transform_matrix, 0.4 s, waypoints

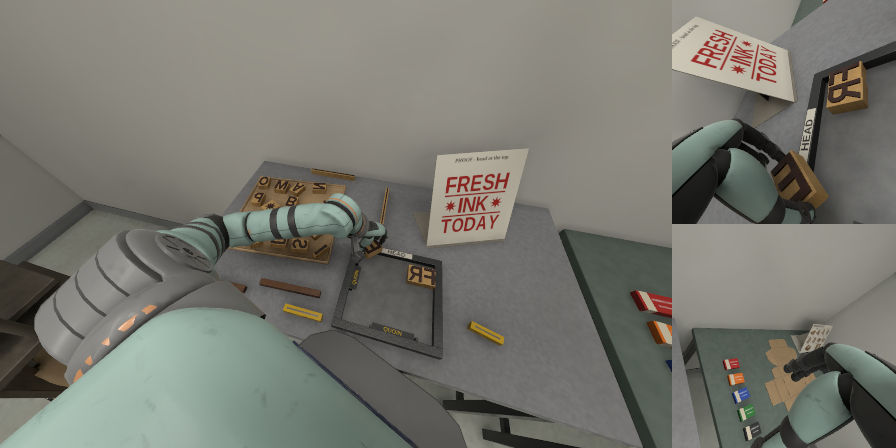R 398 -304 1460, 0 0 -100, 77 -64 0, 81, tips 13 -10 103, 18 89 104, 3 90 105. L 392 165 951, -1 0 -100, -91 41 1, 29, tips 12 -12 104, 13 -69 105, 5 -38 53. Base. Head 35 50. Camera 72 45 1473, 50 37 -78, 58 -81 -2
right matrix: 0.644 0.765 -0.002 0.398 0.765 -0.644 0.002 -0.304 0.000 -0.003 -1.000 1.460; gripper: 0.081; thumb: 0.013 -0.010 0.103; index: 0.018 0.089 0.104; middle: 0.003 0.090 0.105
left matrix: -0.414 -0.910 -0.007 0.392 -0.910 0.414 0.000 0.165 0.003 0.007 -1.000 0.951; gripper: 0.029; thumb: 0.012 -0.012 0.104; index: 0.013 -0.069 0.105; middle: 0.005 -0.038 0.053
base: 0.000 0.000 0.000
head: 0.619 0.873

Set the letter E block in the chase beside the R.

right matrix: 0.644 0.765 -0.002 0.399 0.765 -0.644 0.002 -0.304 0.000 -0.003 -1.000 1.460
left matrix: -0.122 -0.993 -0.002 0.394 -0.993 0.122 0.003 0.128 -0.002 0.003 -1.000 0.947; gripper: 0.014; thumb: 0.013 -0.029 0.101; index: 0.014 -0.052 0.102
head: 0.618 0.872
